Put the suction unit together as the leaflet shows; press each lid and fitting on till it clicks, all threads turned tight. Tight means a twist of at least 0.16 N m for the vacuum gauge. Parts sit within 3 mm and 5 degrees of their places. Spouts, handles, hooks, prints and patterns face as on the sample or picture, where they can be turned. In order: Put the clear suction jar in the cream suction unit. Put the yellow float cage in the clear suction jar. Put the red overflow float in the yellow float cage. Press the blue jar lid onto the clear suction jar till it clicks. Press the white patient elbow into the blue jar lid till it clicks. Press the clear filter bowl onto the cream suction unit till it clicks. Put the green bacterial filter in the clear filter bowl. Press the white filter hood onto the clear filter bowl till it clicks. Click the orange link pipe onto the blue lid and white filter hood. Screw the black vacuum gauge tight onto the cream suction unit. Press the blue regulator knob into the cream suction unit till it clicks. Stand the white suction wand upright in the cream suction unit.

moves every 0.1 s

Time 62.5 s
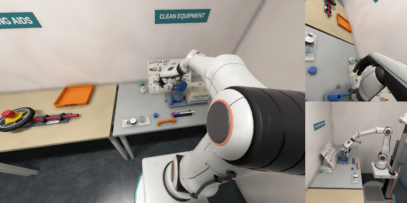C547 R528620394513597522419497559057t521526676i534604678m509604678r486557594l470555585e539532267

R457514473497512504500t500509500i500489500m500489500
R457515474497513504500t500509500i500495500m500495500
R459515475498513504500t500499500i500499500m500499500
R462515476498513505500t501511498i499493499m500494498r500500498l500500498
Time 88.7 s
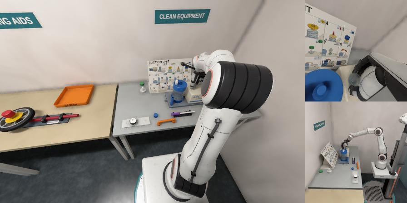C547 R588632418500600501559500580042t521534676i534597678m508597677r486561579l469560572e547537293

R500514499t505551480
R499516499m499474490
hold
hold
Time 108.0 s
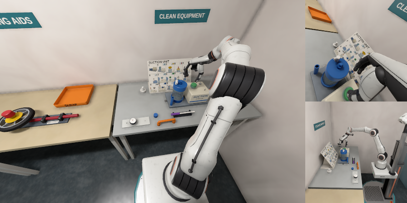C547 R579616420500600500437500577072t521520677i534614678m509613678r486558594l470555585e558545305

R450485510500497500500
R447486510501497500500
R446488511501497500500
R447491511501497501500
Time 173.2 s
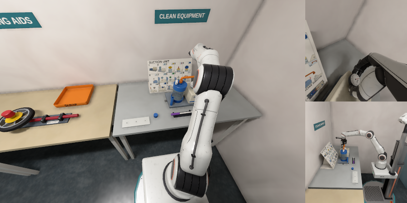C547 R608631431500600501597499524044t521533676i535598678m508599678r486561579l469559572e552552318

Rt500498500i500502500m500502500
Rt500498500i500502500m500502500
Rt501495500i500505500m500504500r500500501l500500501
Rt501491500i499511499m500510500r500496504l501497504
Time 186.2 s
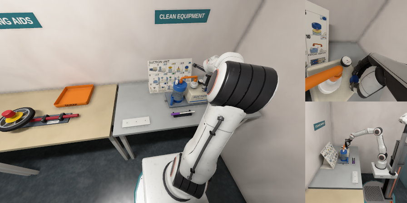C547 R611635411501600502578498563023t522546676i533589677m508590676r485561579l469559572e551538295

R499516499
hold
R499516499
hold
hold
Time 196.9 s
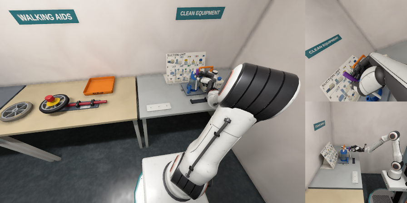C547 R592613424450517585585489552012t522549676i534582678m509583678r486561580l469559572e556538291

R492484511508509513500
R492488513507509513500
R492493513506508511500
R495497508504505506500
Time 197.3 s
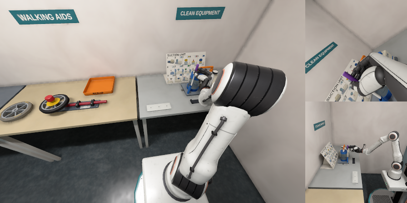C547 R590607430459501591591500541012t522549676i534582678m509583678r486561580l469559572e553538293

hold
R500499499500500501500
hold
hold
hold
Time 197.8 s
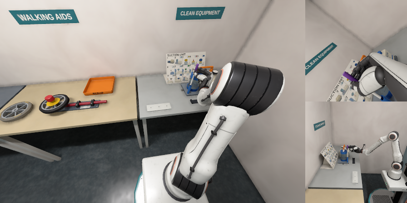C547 R589607430459500591591501541012t522549676i534582678m509583678r486561580l469559572e553538294

R500500498499500499500
R501501498498500499500
R501503499
R500504499499500500500
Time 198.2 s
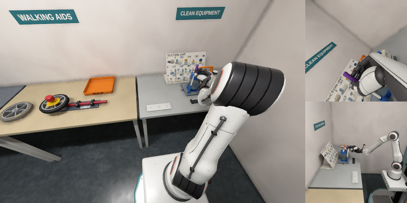C547 R590609430459502591591501541012t522549676i534582678m509583678r486561580l469559572e553538293

R500505499
R500505499
R500505499
R500504499
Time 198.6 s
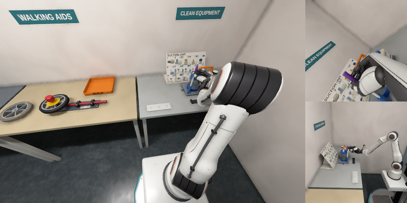C547 R590611430459503591591501541012t522549676i534582678m509583678r486561580l469559572e554539295

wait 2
R499499499
hold
R500501499
R500510499
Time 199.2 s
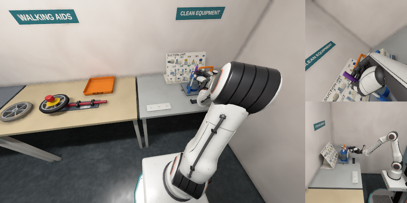C547 R590612430459503591591501541012t522549676i534582678m509583678r486561580l469559572e554539295

R500519499
R499525500
R499525500
R500525499501500501500
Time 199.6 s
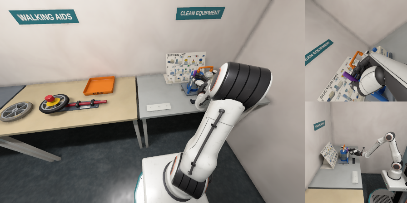C547 R590622430459503591591501541012t522549676i534582678m509583678r486561580l469559572e557543302

R500523499
R500520499
R499515499t502517495i498491497m499492496
R499509499t501506499i499497499m500497499
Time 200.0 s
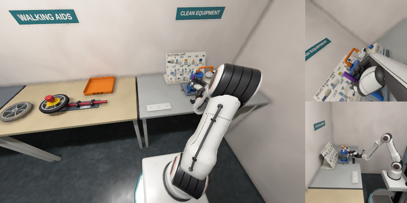C547 R590630430459501591591502541012t522549676i534582678m509583678r486561580l469559572e561547309

Rt500499500i500501500m500501500
R500500499t500499500i500502500
Rt500499500i500502500m500502500
Rt500498500i500502500m500502500
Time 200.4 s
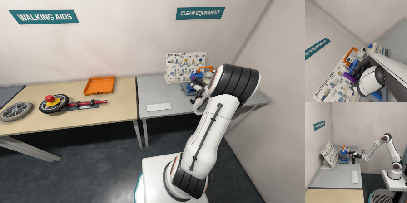C547 R590631430459501591591502541017t521547677i534585678m509585678r486561580l469559572e561548309

Rt500495500i500506500m500506500r500499502l500499502
Rt500493500i500507500m500507500r500500505l501497504
Rt500496500r500498505l501497508
Rr500497509l501499505
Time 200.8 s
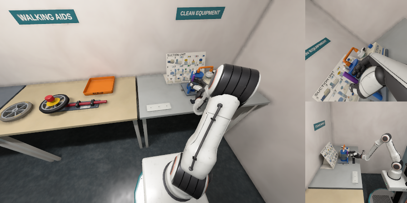C547 R590631430459502591591502541029t521541677i534591678m510592678r486560584l469556577e561548309

Rl500500503
Rr500499507l500500502
Rr500500503l500500502
Rr500500503l501500502
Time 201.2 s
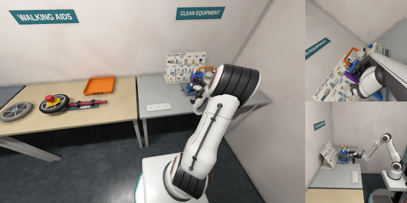C547 R590631430459502591591502541030t521541677i534592678m510592678r486557592l469556581e561548309

Rl501500502
Rl501500502
Rl500500502
hold
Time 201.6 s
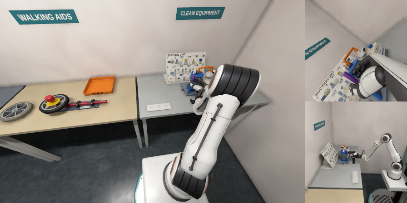C547 R590631430459502591591502541030t521541677i534592678m510592678r486557594l470556583e561548309

hold
R503499491
R506498483
R509496475l501499501
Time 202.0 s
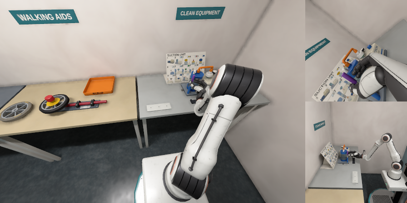C547 R591632427459502591591502541030t521541677i534592678m510592678r486557594l469556584e562547307

R510492471
R508483467
R503471466
R498464467
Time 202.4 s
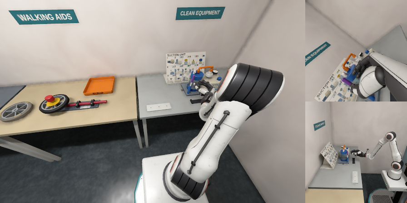C547 R595625413460502592592502540030t521541677i534592678m510592678r486557594l470555585e559541296

R496463469
R496466472
R496471475
R496482480
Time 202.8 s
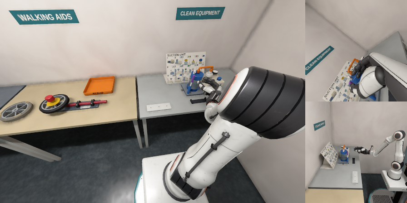C547 R594612402460502592592502540030t521541677i534592678m510592678r486557594l470555585e549534278

R496491485
R497497492
hold
hold
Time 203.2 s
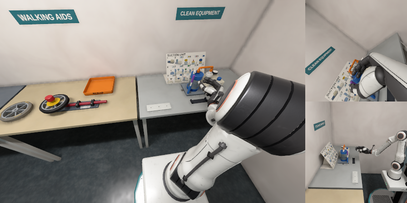C547 R592609397460502591591502540030t521541677i534592678m510592678r486557594l470555585e546533274

hold
hold
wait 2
R501500500
hold
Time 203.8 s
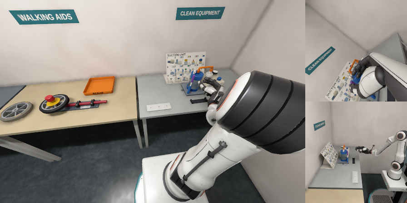C547 R592609397459502591591502541030t521541677i534592678m510592678r486557594l470555585e546533274

hold
hold
hold
hold
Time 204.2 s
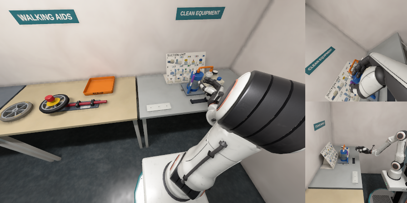C547 R593609397459502591591502541030t521541677i534592678m510592678r486557594l470555585e547533274

hold
hold
hold
hold
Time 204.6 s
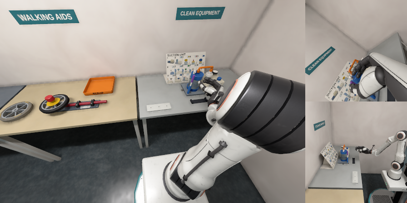C547 R592609397459502591591502541030t521541677i534592678m510592678r486557594l470555585e546533274

done
